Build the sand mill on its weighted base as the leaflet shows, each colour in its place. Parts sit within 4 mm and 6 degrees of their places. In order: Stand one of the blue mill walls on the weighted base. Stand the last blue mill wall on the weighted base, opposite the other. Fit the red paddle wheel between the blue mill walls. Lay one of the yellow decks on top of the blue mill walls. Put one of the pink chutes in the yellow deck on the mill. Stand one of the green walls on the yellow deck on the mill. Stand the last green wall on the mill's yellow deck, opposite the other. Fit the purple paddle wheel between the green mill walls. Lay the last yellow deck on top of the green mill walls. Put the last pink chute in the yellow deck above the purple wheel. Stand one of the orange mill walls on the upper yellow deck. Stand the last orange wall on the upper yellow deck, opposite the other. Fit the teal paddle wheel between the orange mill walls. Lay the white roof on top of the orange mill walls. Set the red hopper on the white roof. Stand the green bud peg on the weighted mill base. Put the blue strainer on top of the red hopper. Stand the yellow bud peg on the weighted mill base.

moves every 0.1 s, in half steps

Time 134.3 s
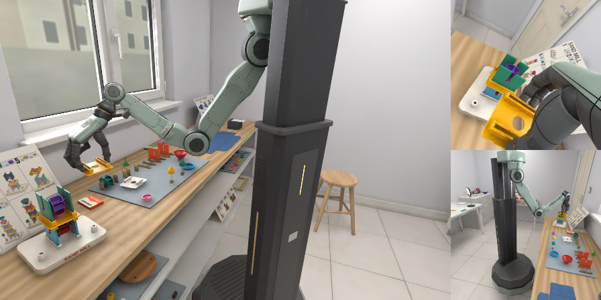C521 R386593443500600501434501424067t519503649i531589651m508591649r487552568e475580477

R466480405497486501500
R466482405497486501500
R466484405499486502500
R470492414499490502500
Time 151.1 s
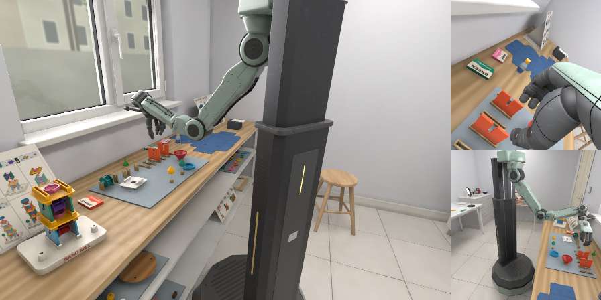C521 R406608584502600510528490595048t519523649i531590650m508590650r487549579e475575511

R516530598501518498500
R514538585503512499500
R509546566503506499500
R504544537
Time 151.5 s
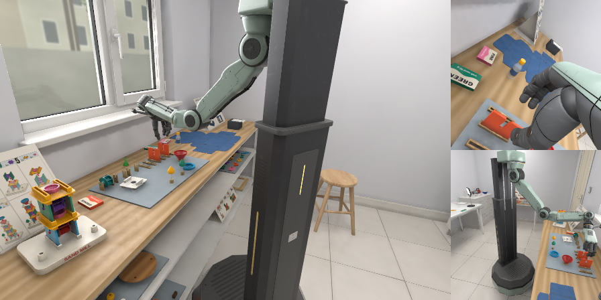C521 R409616603505599509538490592048t519523649i531590650m508590650r487549579e471568521

R502536513
R500522500
hold
hold
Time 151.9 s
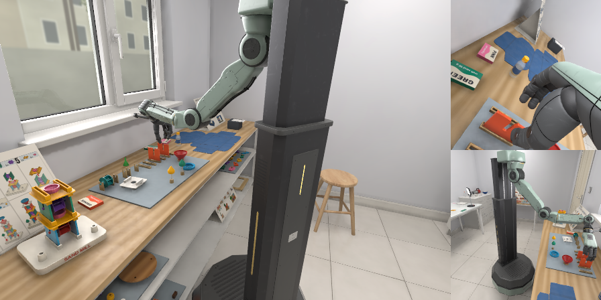C521 R409621605504599510538489592048t519523649i531590650m508590650r487549579e471568522

R498500499
Rt500502500i500498500m500498500
R498502499t500505500i500495500m500495500
R498506499t500508500i500492500m500491500
R498508499t500510500i500490500m500490500
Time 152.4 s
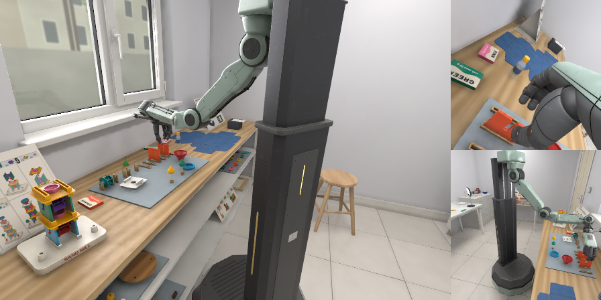C521 R409622605504599510538489592038t519527649i531585650m508585650r487549579e471568522

R498508499t500511500i500489500m500489500
R499506497t500501500i500499500m500499500
R501506498t500504499i500497499m500497499r500500498
R500514500t500501500i500497500m500497500r500500501
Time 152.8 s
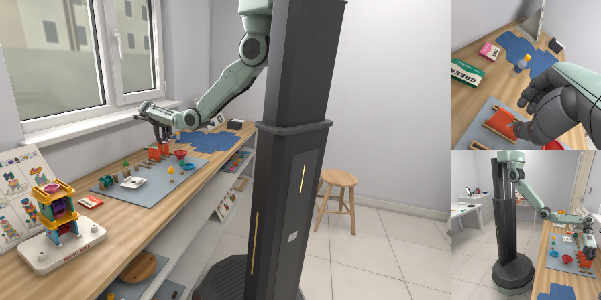C521 R409624604504599510537489592024t519534649i531578650m508578650r487549579e471568522

R500520500t500503500r500500501
R500524500t500503500
R500526500m500499499
R500524500t500506499i499497499m500497499r500500497
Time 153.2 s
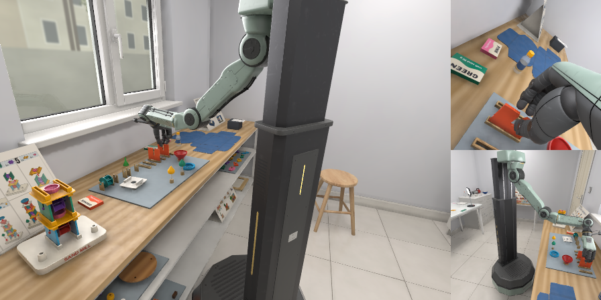C521 R409629604504599510538489592016t520538648i531574650m508574650r487549580e471567522

R500522500t500501500i500499500m500499500r499500500
R500512500t500501500i500498500m500499500r500500499
Rt500498501i500501501m500501501r500500502
Ri500501500
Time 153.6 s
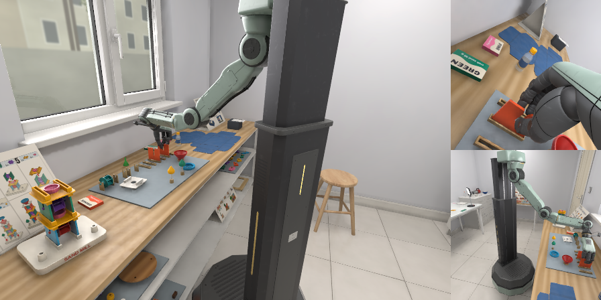C521 R409632604504599510538489592014t519539649i530573650m508573650r487548580e470567522

Rm500501500r500500501
Rt500502500i500497500m500498500
Rt500505500i500495500m500495500
Rt500506500i500495500
Rt500505500i500494500m500495500
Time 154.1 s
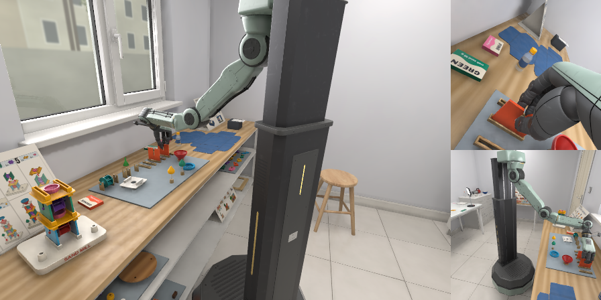C521 R409632604504599510537489592007t520543649i531569650m508569650r487548580e471567522

Rt500505500i500495500m500494500
Rt500505500i500494500
Rt500502499i500498499m500499499
Rt501508497i499496498m500498498r500500498
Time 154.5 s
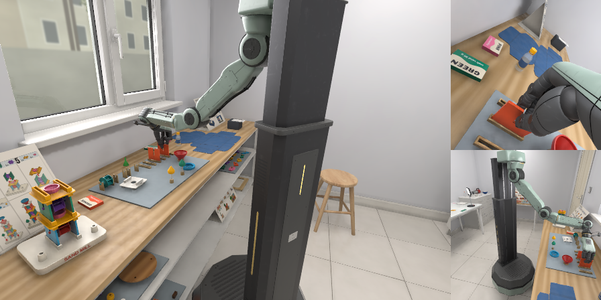C521 R409632604504599510537489592001t520545650i531565651m508565651r487548580e471567522

Rt501513495i498495497m500495497r500500496
Rt501515495i498494498m499494497
R500498500i499493497m499493497r500500496
R500486500r500500497
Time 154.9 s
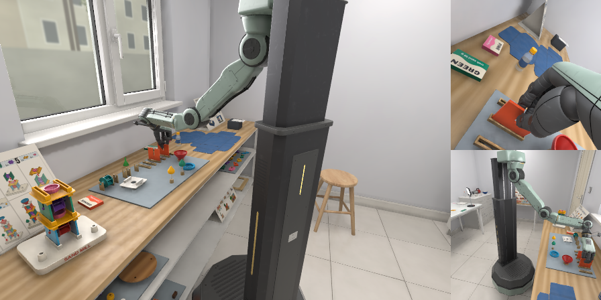C521 R409632604504599510537489592000t519547648i530565650m508565650r487549576e471567522

R501470498r500500497
R500454493r500501497
R498440485
R492434467500492500500t502513495i498493498r500501497
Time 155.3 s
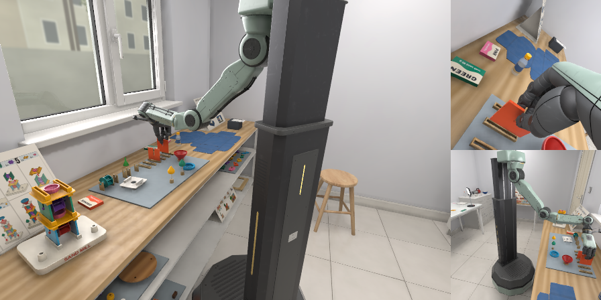C521 R409622603504599510537489592000t519547648i531565650m508565650r487549572e472569521

R490436450500484500500
R490440436498478499500r500501497
R486442422498470499500
R485446412500464500500
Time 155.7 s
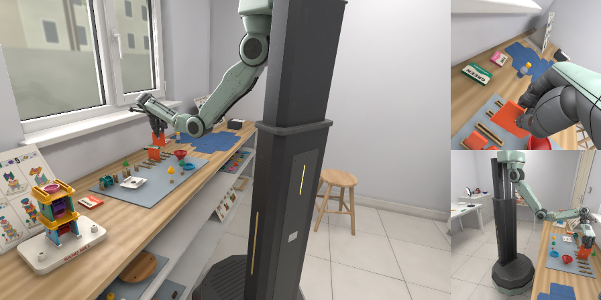C521 R406608589502599511521489597000t519547648i531564650m508565650r486550569e476576513

R484450406500462500500m500495497r500501499
R482456405499460497500
R482462405499458497500
R483466408498458499500
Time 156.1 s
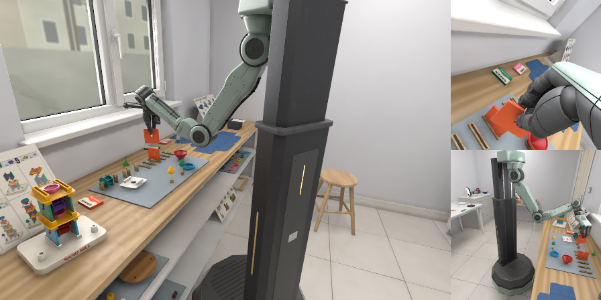C521 R402598568499599512491488599000t520547648i531564650m508565649r486551568e482582503

R483470411497460501500
R482472413498458499500
R483474415498458499500
R485476416498458499500
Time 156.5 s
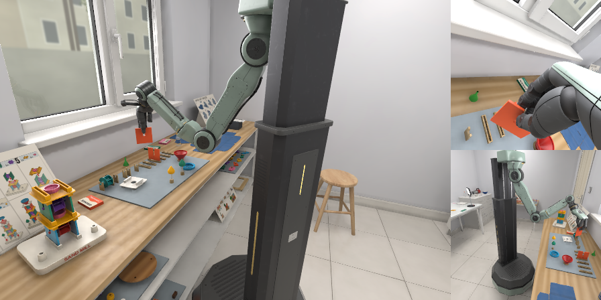C521 R398592549496599510461489591000t520547648i531564650m508565649r486551568e486585497

R484478418498458499500
R484480418497458501500
R485480419497458501500
R484480421500458500500
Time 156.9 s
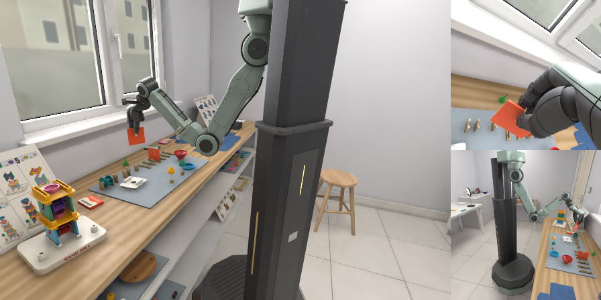C521 R395587531493599508434489575000t520547648i531564650m508565649r486551568e488587492

R483482423500458500500
R483484420497458501500
R484484421497460501500
R486484422498460499500
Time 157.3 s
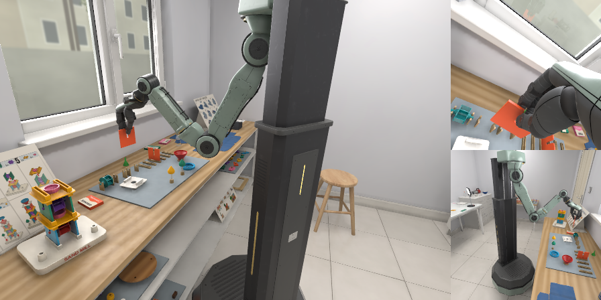C521 R392583513491599506415489551000t520547648i531564650m508565649r486551568e488587489

R484484421498458499500
R483486423497458501500
R483486423497458501500
R484486421498458499500
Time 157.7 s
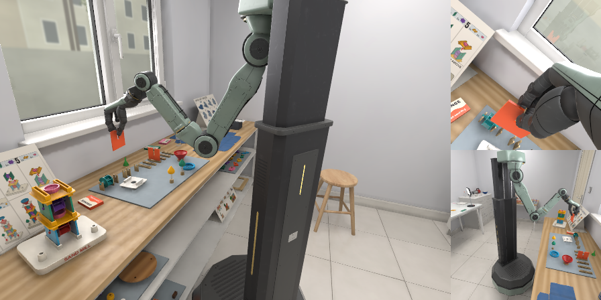C521 R388580496490599503403489522000t520547648i531564650m508565649r486551568e486586487

R484488418498458499500
R482488417497458501500
R482488417497460501500
R482488417497460501500
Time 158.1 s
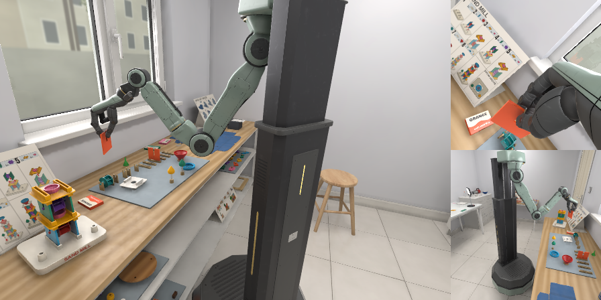C521 R385577478490599500401490491000t520547648i531564650m508565649r486551568e481584484

R483488415500458500500
R482490413500458500500
R482490410497458501500
R481490407497458501500
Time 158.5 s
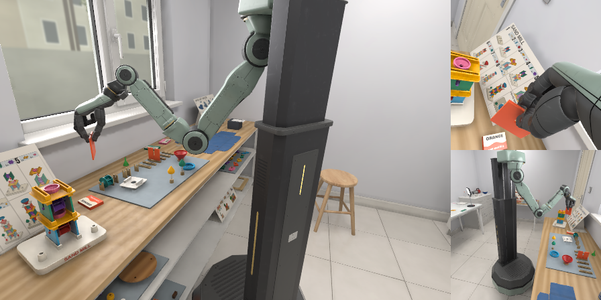C521 R381575458490599497409490460000t520547648i531564650m508565649r486551568e474580480

R479492402497460501500
R479494399498460499500
R477494393498458499500
R477494386497460501500
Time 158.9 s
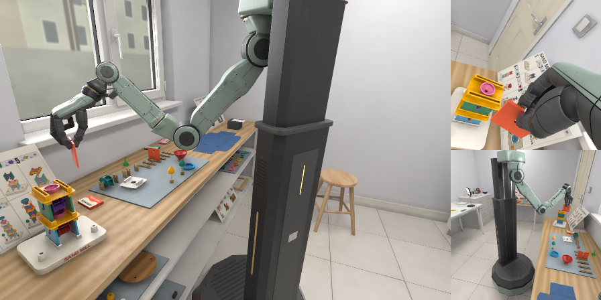C521 R376573436493600494426491433000t520547648i531564650m508565649r486551568e466573473

R478498384497462501500
R477502386497466501500
R479506394497478501500
R483512411499488502500
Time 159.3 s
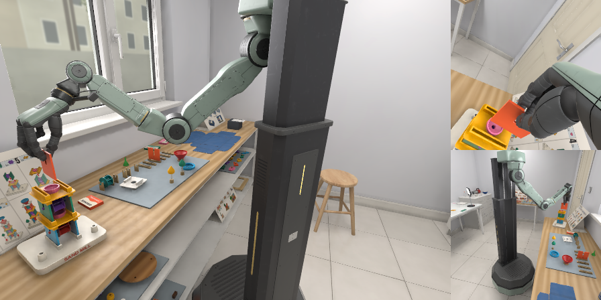C521 R372574411495600492444490418000t520547648i531564650m508565649r486551568e459564463

R491520445
R494522478
R499516495t503513496i498492497m499495498
hold
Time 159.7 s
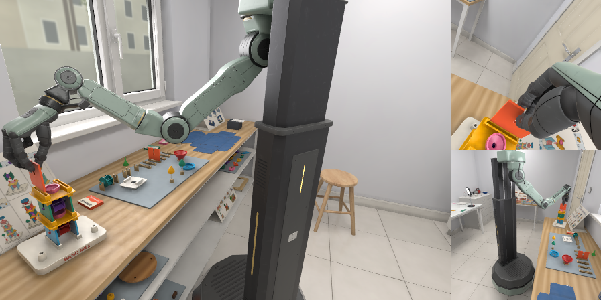C521 R370578404494600492446490416000t520547648i531564650m508565649r486551568e459563460

hold
R500500500
R500502500498502499500
R501506503498502496500
